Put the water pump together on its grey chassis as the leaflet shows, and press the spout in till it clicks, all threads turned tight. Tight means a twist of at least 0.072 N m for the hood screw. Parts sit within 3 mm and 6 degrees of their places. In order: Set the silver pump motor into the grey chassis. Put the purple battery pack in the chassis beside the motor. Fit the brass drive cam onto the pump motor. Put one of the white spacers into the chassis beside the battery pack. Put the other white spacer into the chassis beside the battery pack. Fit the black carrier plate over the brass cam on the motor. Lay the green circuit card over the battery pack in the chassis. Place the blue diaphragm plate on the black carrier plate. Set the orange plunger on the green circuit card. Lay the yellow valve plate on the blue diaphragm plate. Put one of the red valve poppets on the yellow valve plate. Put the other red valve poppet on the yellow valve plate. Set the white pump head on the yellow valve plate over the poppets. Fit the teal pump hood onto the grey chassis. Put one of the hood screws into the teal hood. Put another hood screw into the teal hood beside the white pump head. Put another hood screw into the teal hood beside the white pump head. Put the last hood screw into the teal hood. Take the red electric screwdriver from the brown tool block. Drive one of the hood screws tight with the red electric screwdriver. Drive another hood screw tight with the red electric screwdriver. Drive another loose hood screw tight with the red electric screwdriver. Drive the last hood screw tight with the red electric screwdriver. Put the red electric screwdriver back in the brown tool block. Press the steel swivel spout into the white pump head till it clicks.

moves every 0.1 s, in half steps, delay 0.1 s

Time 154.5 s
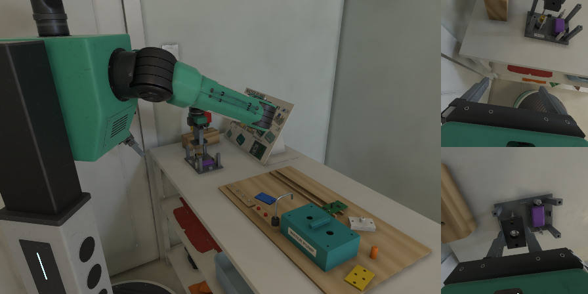C523 R469627561500600500546500411043e528574489 L405629547547585524546500411110e301619496

hold
hold
R499498497
hold
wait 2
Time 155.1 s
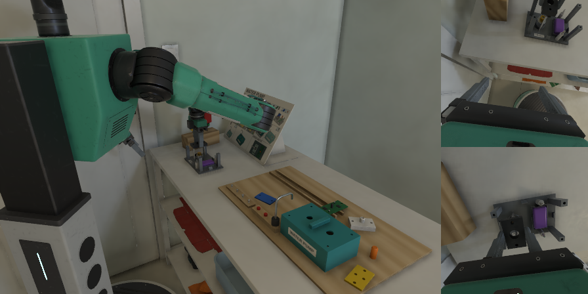C523 R469629561500600500546500411043e528575489 L405629547547585524546500411110e301619496

R499498497
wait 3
R501500498
R501506498498500499500
R501510498
R498510499
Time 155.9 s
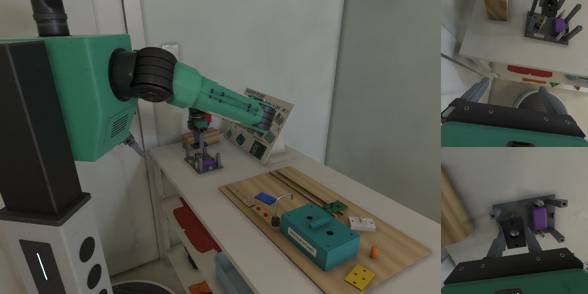C523 R469631561500600500546500411043e528575489 L405629547547585524546500411110e301619496

R498508499
R499508497
R499510497
R499510497
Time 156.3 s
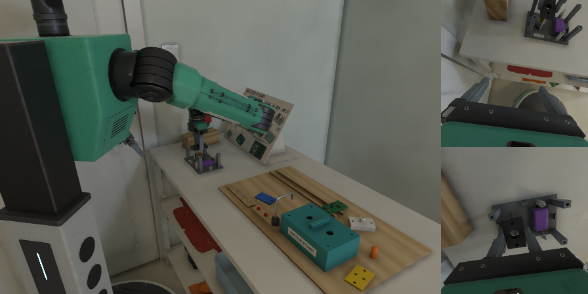C523 R469633561500600499546500411043e527576489 L405629547547585524546500411110e301619496

R499510497
R499510497
R499510497
R498510499
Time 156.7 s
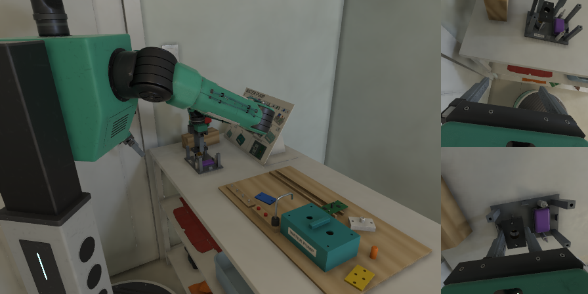C523 R469635561500600500546500411043e527577489 L405629547547585524546500411110e301619496

R500510500
R500508500
R499508497
R499508497
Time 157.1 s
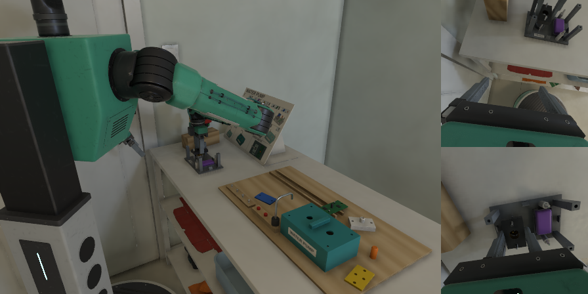C523 R469638561500600499546499411043e526577489 L405629547547585524546500411110e301619496

R498510499
R498510499
R499508497
R499508497
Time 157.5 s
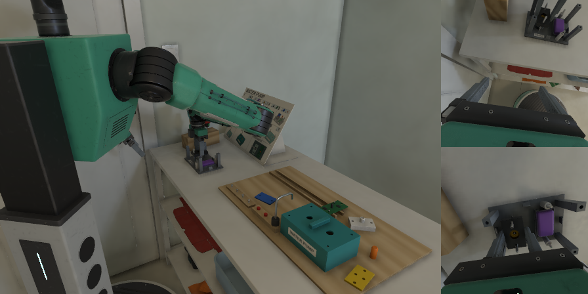C523 R469640561500600499546499411043e526578488 L405629547547585524546500411110e301619496

R499508497
hold
hold
R498498499
hold
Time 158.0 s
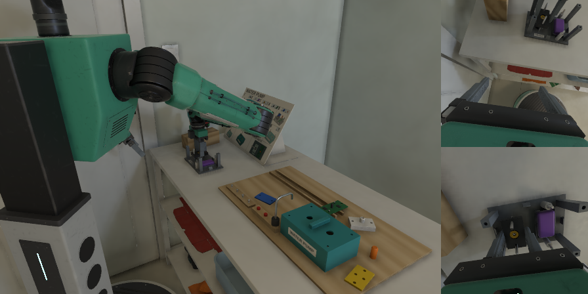C523 R469641561500600500546500411043e526579488 L405629547547585524546500411110e301619496

hold
hold
hold
R499498497500500500510
R499498497500500500506
